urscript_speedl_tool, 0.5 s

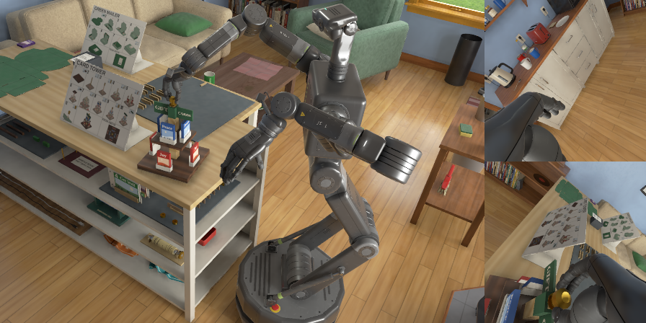R -213 872 1533, 0 100 0, -75 0 66, 23, tips 15 27 125, 24 64 126, 6 65 125, -10 43 56, -22 42 51. L 54 768 971, 0 100 0, 89 0 45, 96, tips 15 12 123, 21 -106 124, 4 -106 125, -13 -107 122, -28 -104 102. Base. Camera 1183, 4 60 80, 100 -7 0

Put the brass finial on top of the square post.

speedl(in_tool([-0.001, -0.001, 0.002, 0.00, 0.00, 1.32]), a=5) # right
rq_move(184) # right
set_thumb([-0.005, -0.031, 0.007]) # right
set_index([0.004, 0.025, 0.007]) # right
set_middle([0.000, 0.015, 0.005]) # right
set_ring([0.000, 0.000, 0.000]) # right
set_little([0.000, 0.000, 0.000]) # right
speedl(in_tool([-0.001, -0.001, 0.001, 0.00, 0.00, 0.00]), a=5) # left
rq_move(0) # left
set_thumb([0.000, 0.000, 0.000]) # left
set_index([0.000, 0.000, 0.000]) # left
set_middle([0.000, 0.000, 0.000]) # left
set_ring([0.000, 0.000, 0.000]) # left
set_little([0.000, 0.000, 0.000]) # left
set_base([0.000, 0.000, 0.000])
